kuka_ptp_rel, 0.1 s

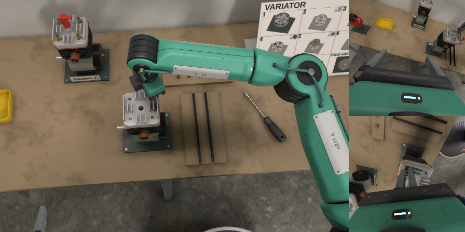R joints 104 19 -93 71 -78 96 148, 688 -78 251, 0 0 -100, -100 9 0, 9. L joints 50 58 -6 124 -105 95 20, 546 351 363, 72 -29 -64, -38 -93 -1, 110. Torso joints 556. Base. Camera 305 87 1113, 31 -20 -93, -55 -83 -1

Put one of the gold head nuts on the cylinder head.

R: PTP_REL {A1 -0.06, A2 0.04, A3 0.10, A4 0.02, A5 -0.07, A6 0.05, A7 -1.50}
R: GRIP(24.0)
L: PTP_REL {A1 0.06, A2 -0.02, A3 -0.06, A4 0.01, A5 -0.02, A6 0.03, A7 0.03}
